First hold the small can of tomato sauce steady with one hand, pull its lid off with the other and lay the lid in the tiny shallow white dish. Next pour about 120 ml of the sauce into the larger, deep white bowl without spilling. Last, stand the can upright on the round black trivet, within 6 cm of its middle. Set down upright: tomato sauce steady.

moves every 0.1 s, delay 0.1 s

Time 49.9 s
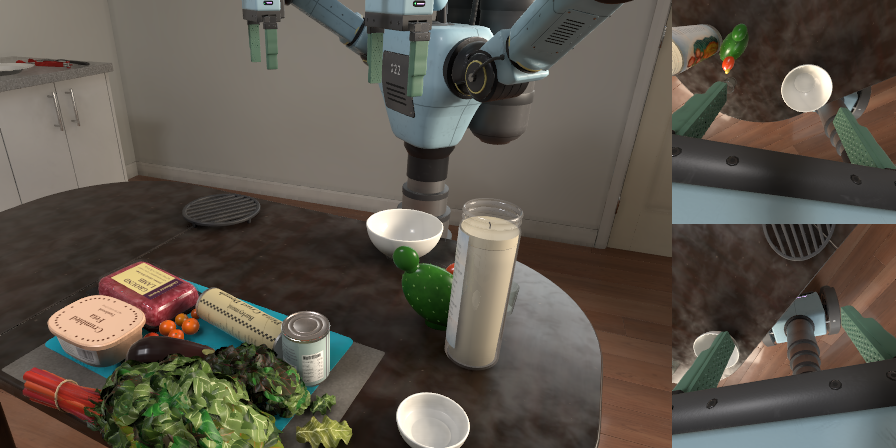C526 R462538513500600500461500592110e466497587 L520536437500600500462500592110e593492434

hold
L499503498
L497507494500499500500
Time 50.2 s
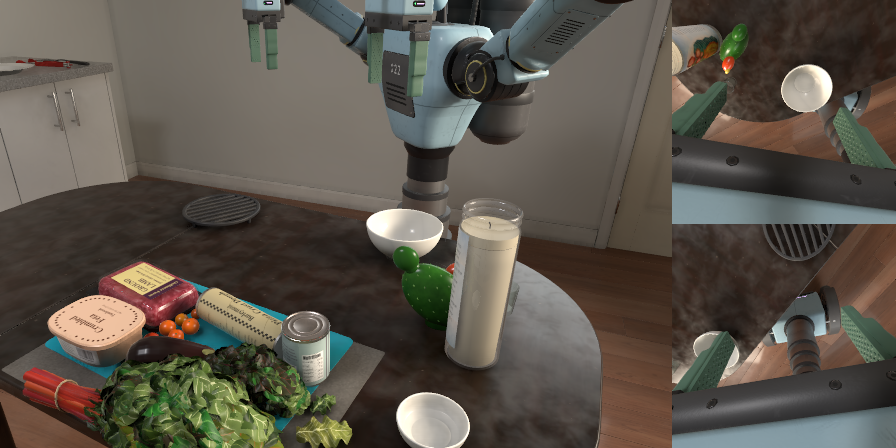C526 R462538513500600500461500592110e466497587 L520536437500600500462500592110e593492434

L493514487500496501500
L488522480499494502500
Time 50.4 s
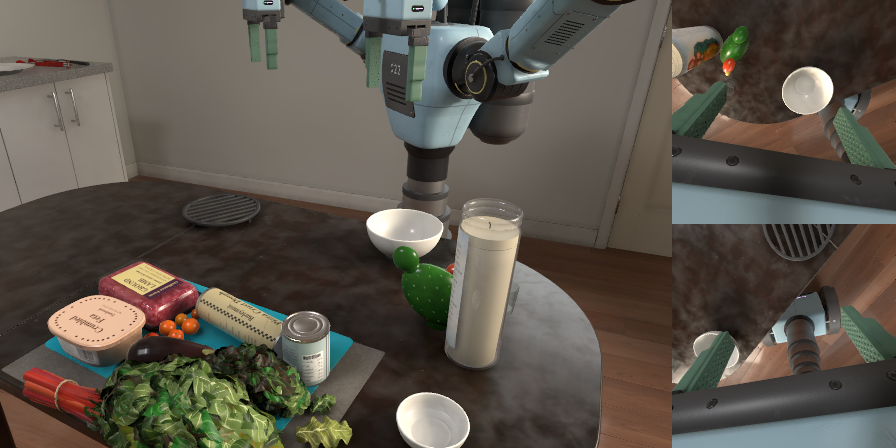C526 R462538513500600500461500592110e466497587 L519538435500600500460500592110e593492434

L484529474499493502500
L482533469499492502500
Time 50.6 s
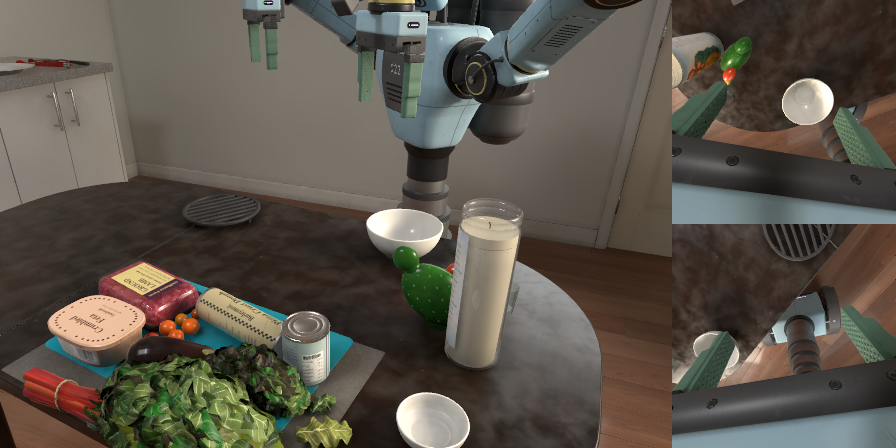C526 R462538513500600500461500592110e466497587 L516544431499600499456500590110e591494432

L480534465498490502500
L479534464498489503500
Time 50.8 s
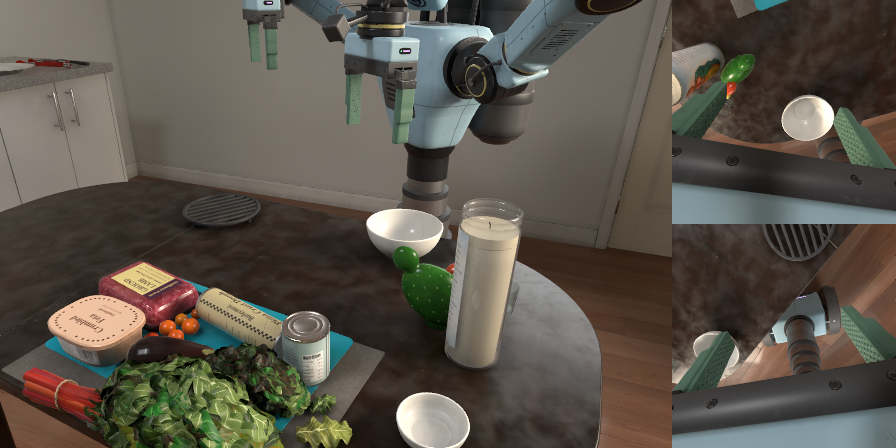C526 R462538513500600500461500592110e466497587 L510553421498600498448500585110e585496430

L479533464498489503500
L479533463498489503500
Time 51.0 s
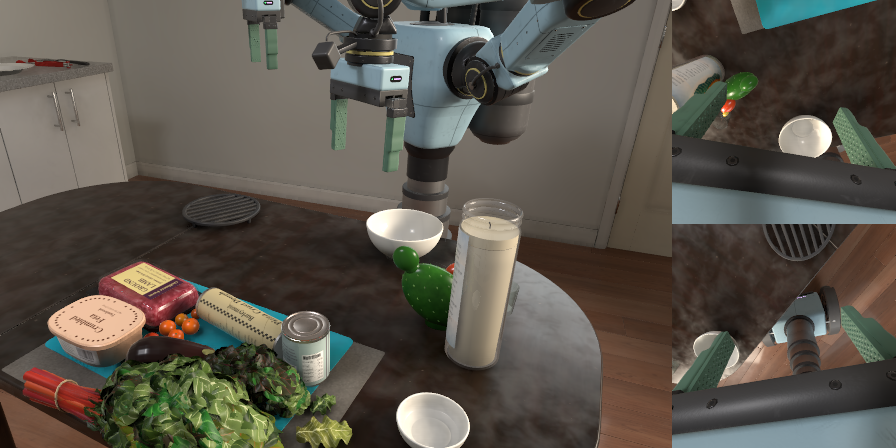C526 R462538513500600500461500592110e466497587 L506561414496600497441500581110e581498428

L479533463497489503500
L479533463497488503500
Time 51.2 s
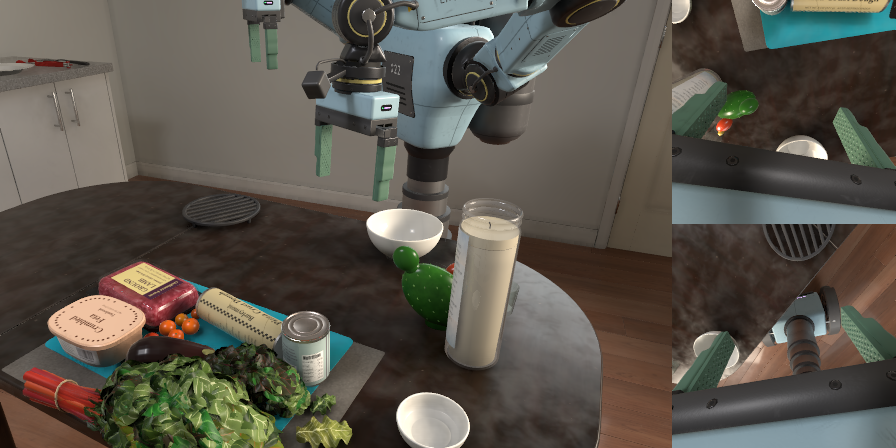C526 R462538513500600500461500592110e466497587 L501568406495600495434500575110e575501427

L479533463497488503500
L479532463497488503500
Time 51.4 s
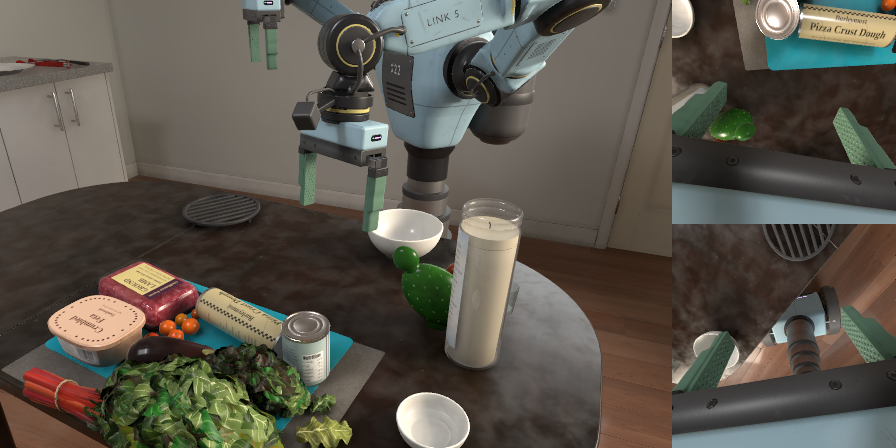C526 R462538513500600500461500592110e466497587 L497574399494600493429500570110e571502426

L480531466497488503500
L483529470497489503500
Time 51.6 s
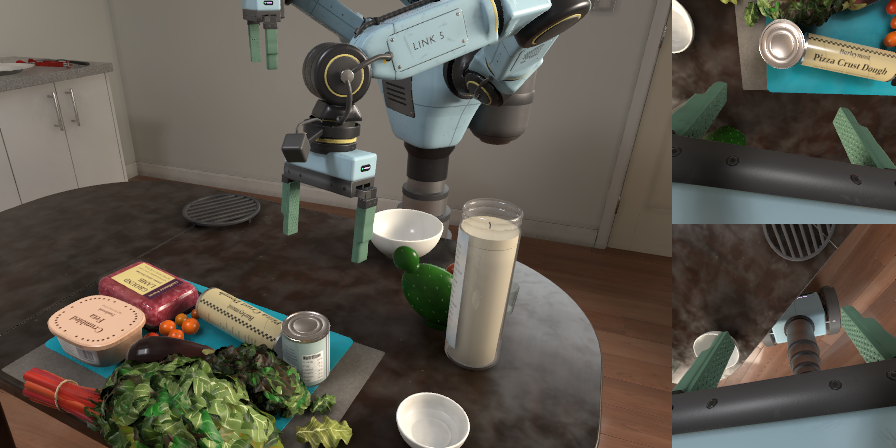C526 R462538513500600500461500592110e466497587 L493581391493599491423500563110e564505425

L488524478497491502500
L493517488498494502500
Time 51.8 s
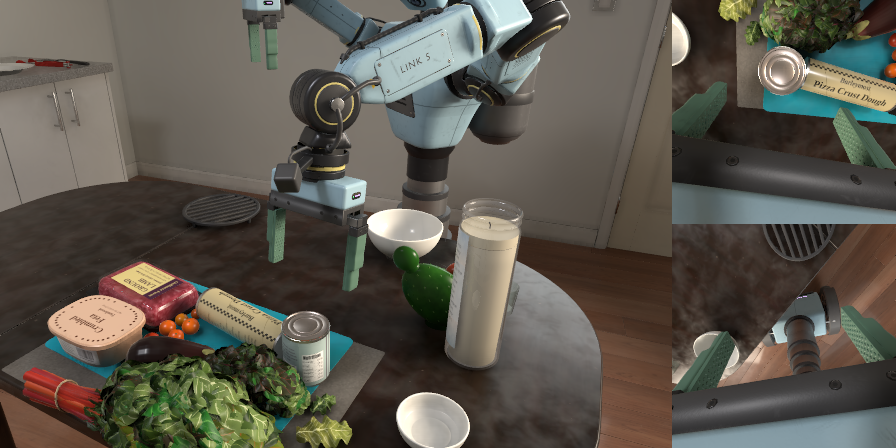C526 R462538513500600500461500592110e466497587 L490587385492599488418500557110e558510425

L496508495499496502500
hold
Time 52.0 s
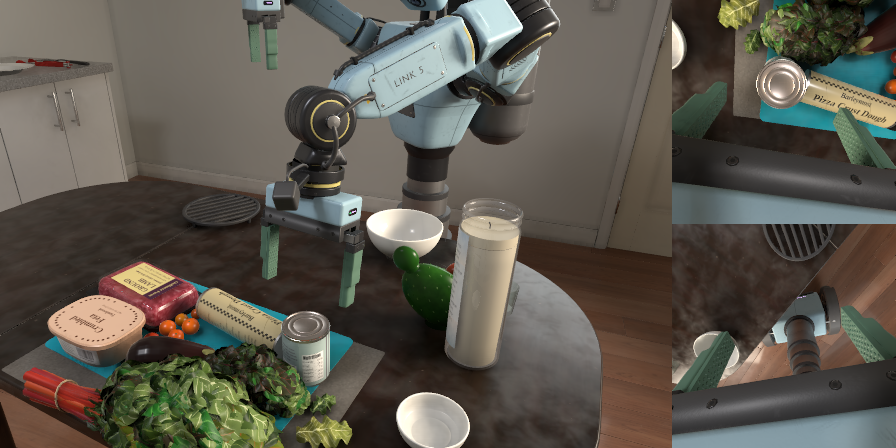C526 R462538513500600500461500592110e466497587 L488590383492599487416500554110e555512425

hold
L499501500500500500496
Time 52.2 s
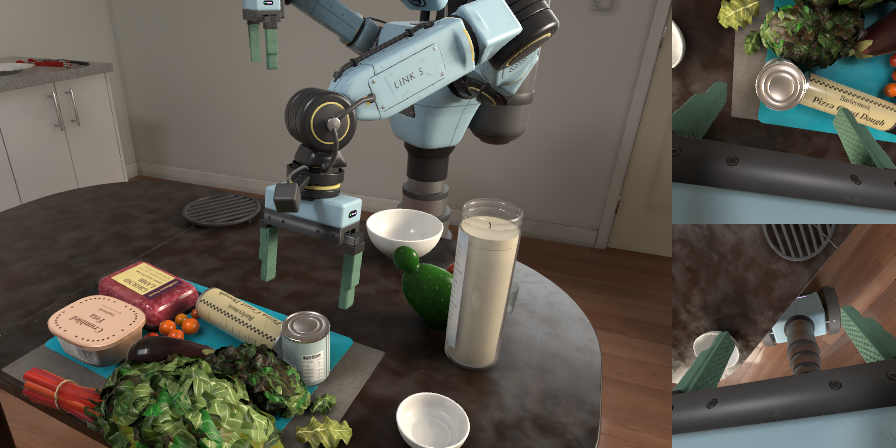C526 R462538513500600500461500592110e466497587 L488590383491599486415500553110e555512425

L500506499
L500511499500501500493
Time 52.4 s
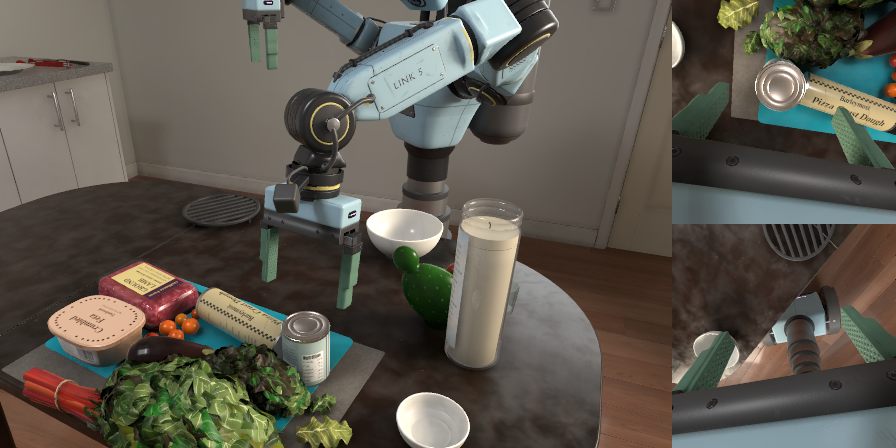C526 R462538513500600500461500592110e466497587 L488591383491599486415500553106e555513425

L500517499
L500522499500500500493
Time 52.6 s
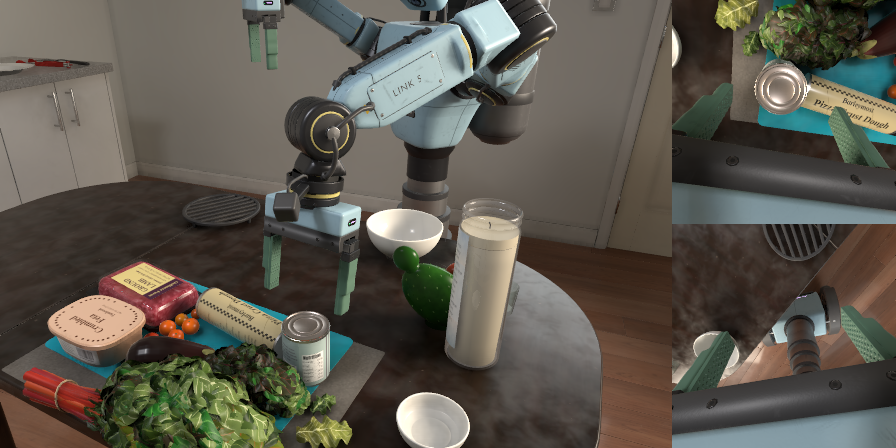C526 R462538513500600500461500592110e466497587 L488594383491599487415500553099e554514424

L500524498
L500522498500500500496
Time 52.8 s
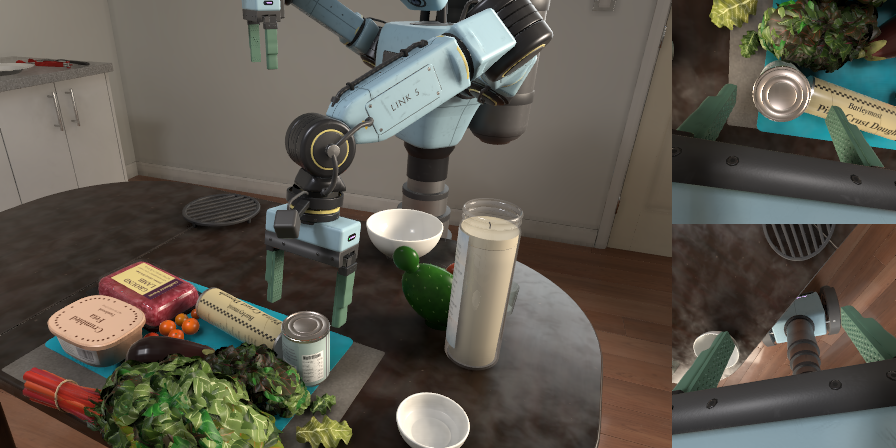C526 R462538513500600500461500592110e466497587 L488600382491599487415500553092e552517424

L500518499
L500513499
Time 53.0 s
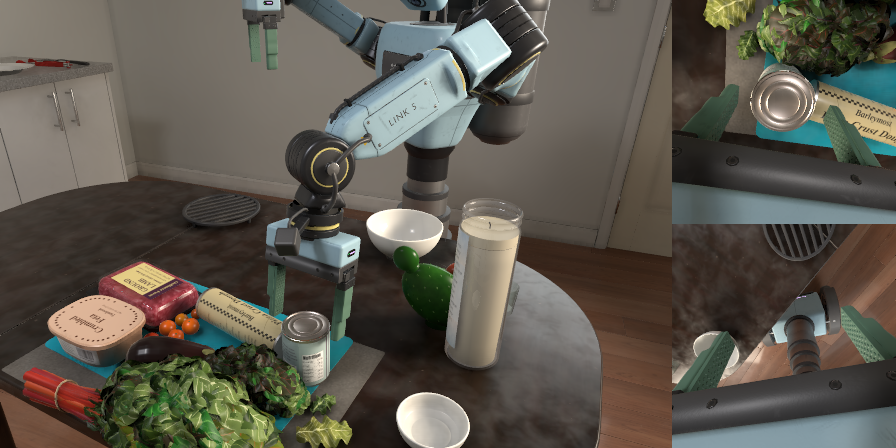C526 R462538513500600500461500592110e466497587 L488604382492599487415500553088e552519424

L499507499
hold
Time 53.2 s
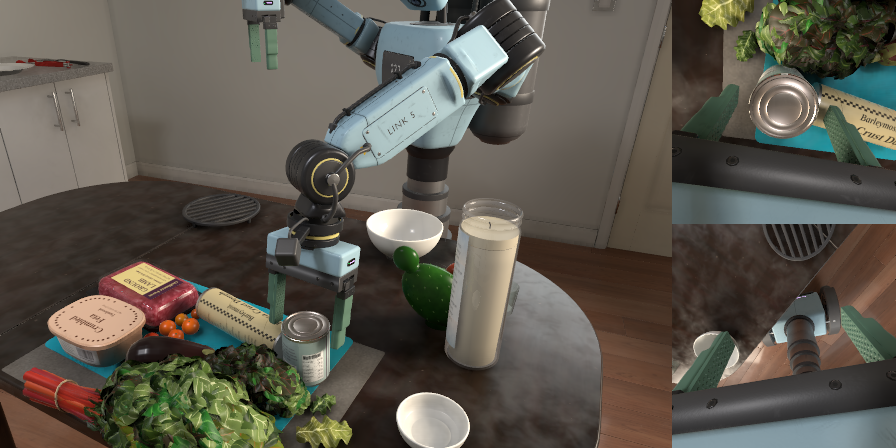C526 R462538513500600500461500592110e466497587 L488606382491599487415500553088e551520423

L500500500
L501500500500500500460
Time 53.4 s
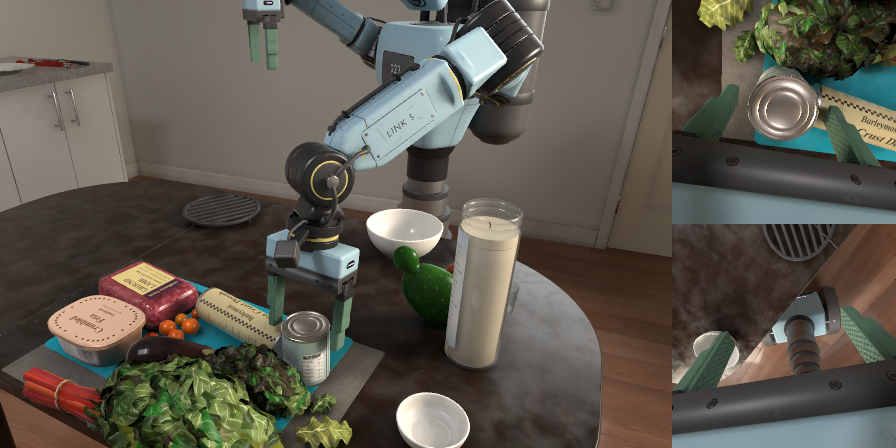C526 R462538513500600500461500592110e466497587 L488606382491599487415500553088e551521423

L501500500500500500460
L500500500500500500460
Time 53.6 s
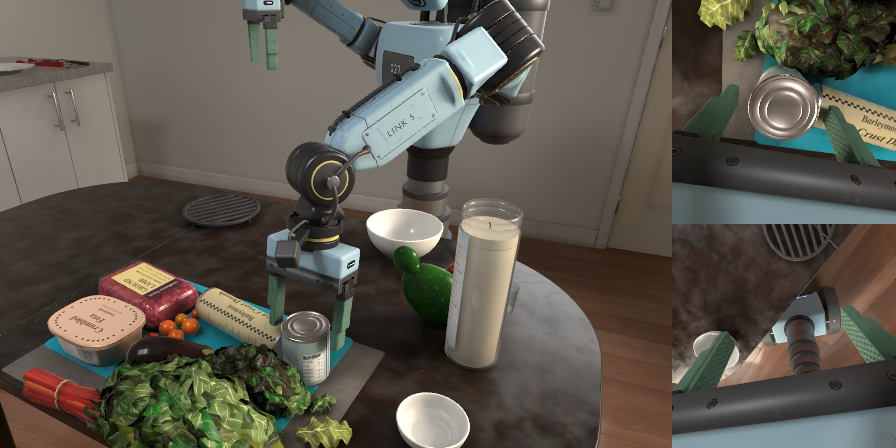C526 R462538513500600500461500592110e466497587 L488606382491599487415500553080e551521423

L500500500500500500460
L500500500500500500490
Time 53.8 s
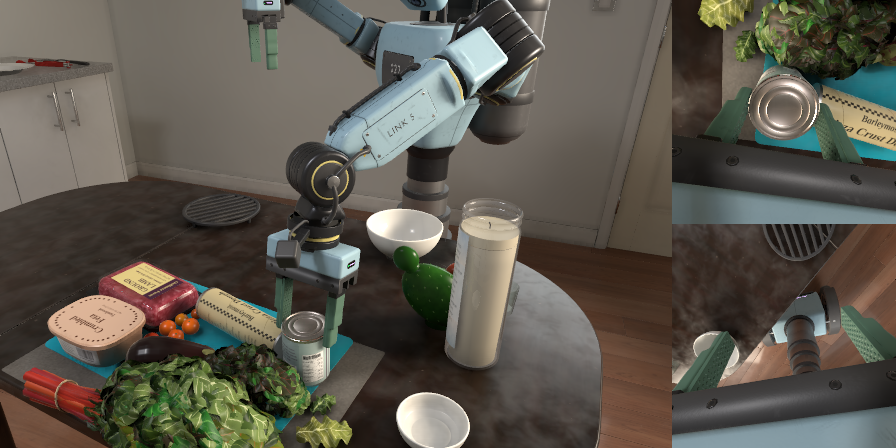C526 R462538513500600500461500592110e466497587 L488606382491599487415500553064e551521423

L500500500500500500490
R500501500 L500500500500500500490
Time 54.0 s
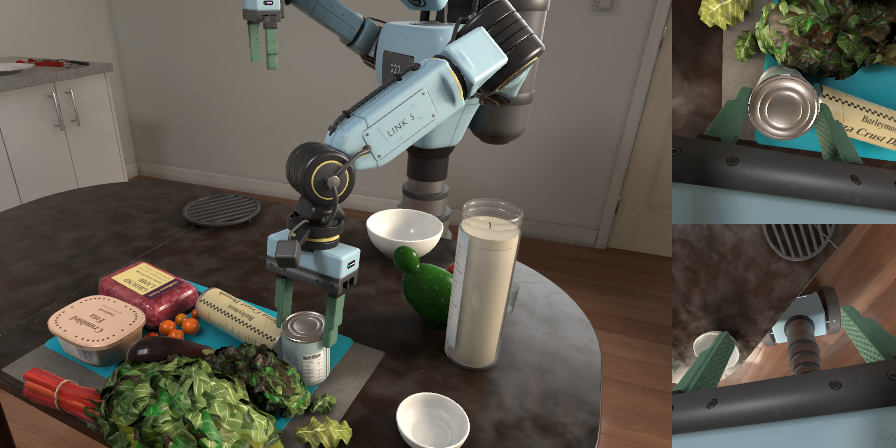C526 R462538513500600500461500592110e466497587 L488606382491599486415500553064e551521423

R501505498499499501500
R502510495498499503500
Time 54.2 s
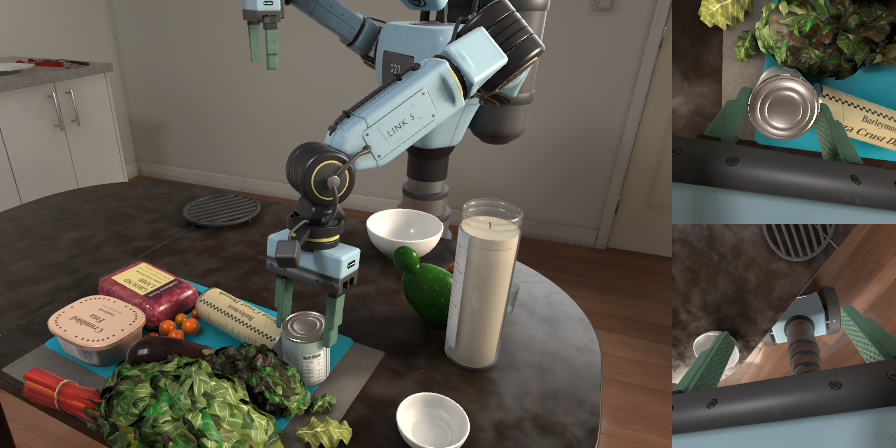C526 R462539513499600500460500592110e466497587 L488606382491599486415500553064e551521423

R505518489497498506500
R508527484496496509500
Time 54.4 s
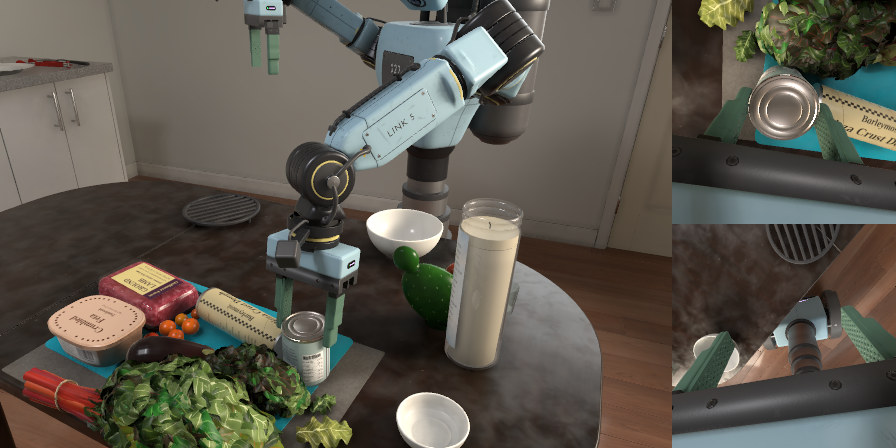C526 R463542512497600498460500592110e465498587 L488606382491599486415500553064e551521423

R513533480494494512500
R516536477493493514500 L500499500
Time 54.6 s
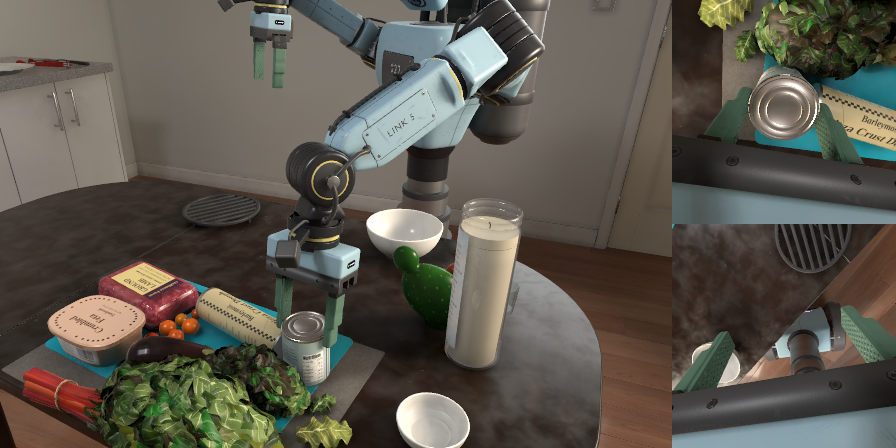C526 R465548508489599495456500590110e465499586 L488606382491599487415500553064e551521423

R518536476492493514500e505501485 L500494500
R519534476491494513500e508500483 L499486500
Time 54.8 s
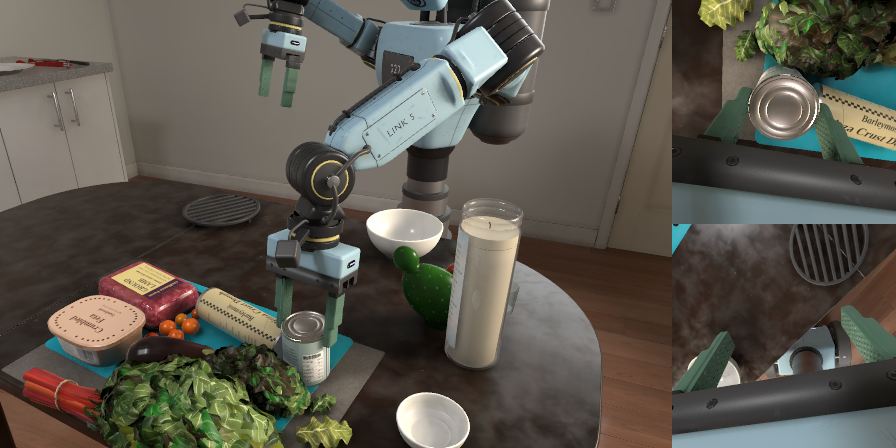C526 R469557502478597489451499587110e465500583 L488606382492599487415500553064e551521423

R519531477491494513500 L500475500
R520530476491493513500 L500467502
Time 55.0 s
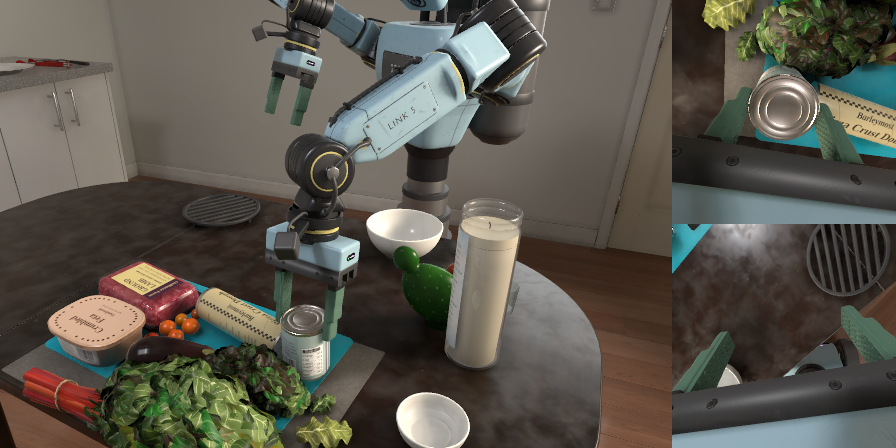C526 R473564497469593481448500585110e467500579 L488602382492599487415500553064e551519423

R521529475491493513500 L499464512500501500500
R521528475490493513500 L497466525
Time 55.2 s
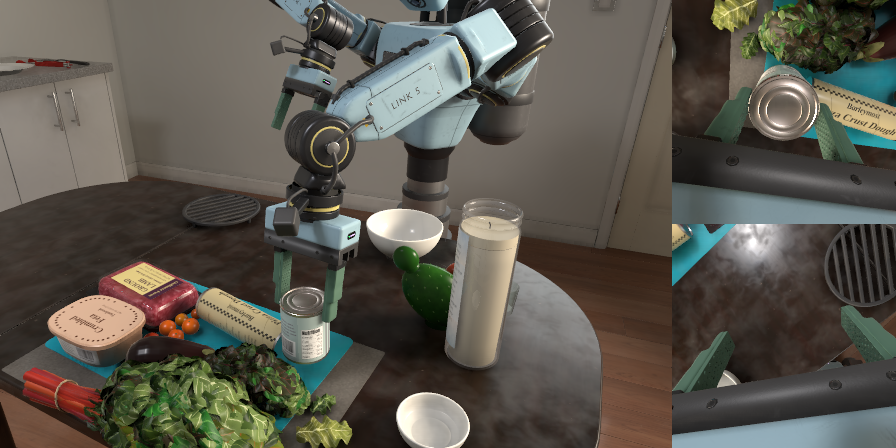C526 R478573490459587472442499581110e471501570 L488593384491599487416500554064e555514424

R522527475490493512500 L497475539500501500500e509472509
R522525474489493512500 L497485550500502500500e507473510
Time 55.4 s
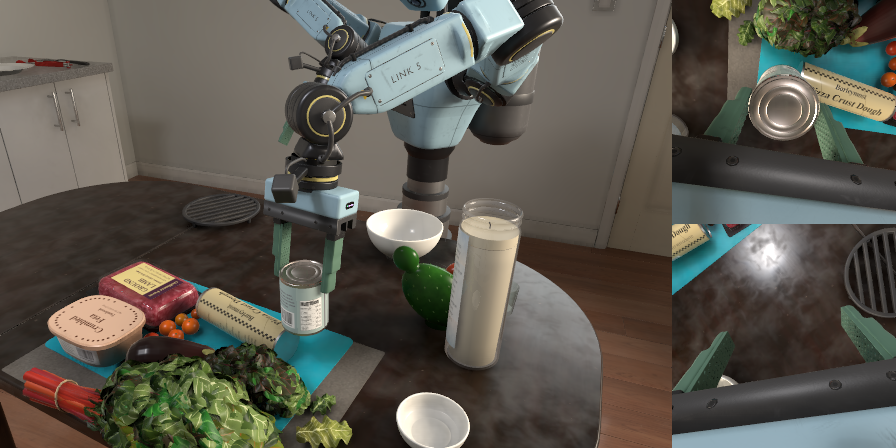C526 R482577486455582465439500579110e472502567 L487588389491599486416500554064e556511425

R522523473489493512500 L498493554
R522522473489494512500e514528469 L498496555
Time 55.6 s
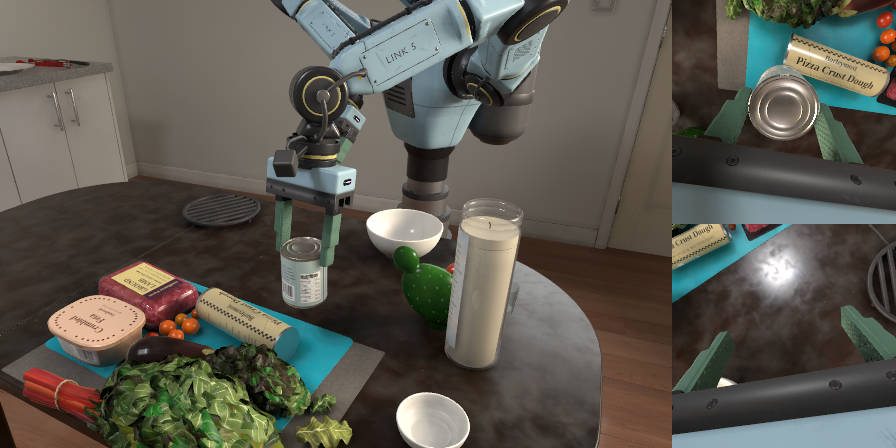C526 R487583480449574456434500576110e476505560 L487586401491599486417500555064e558505427

R521520471489494512500e508541472 L500497555501501499500e503489505
R520517470488493511500e506546476 L500497556e503497501
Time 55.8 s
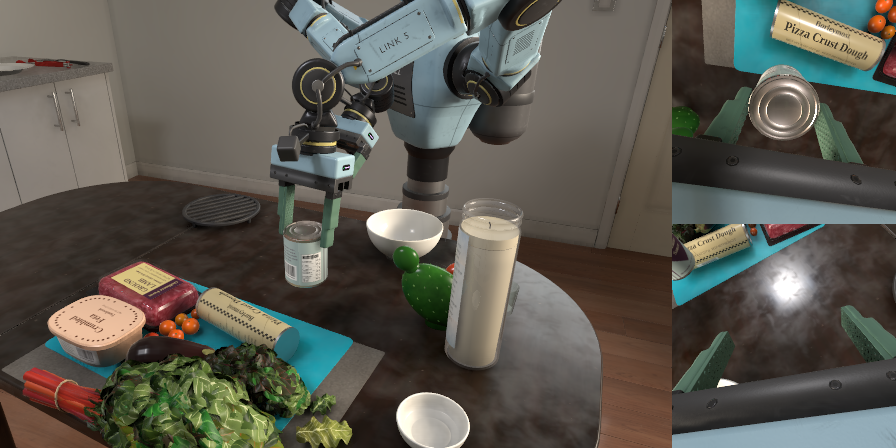C526 R492588473445566448431500572110e480510553 L487585413491599486417500556064e558500429

R518511470489494510500e501552483 L502497555501501500500e503498501
R515505473491495508500e496560491 L504497553e500498501
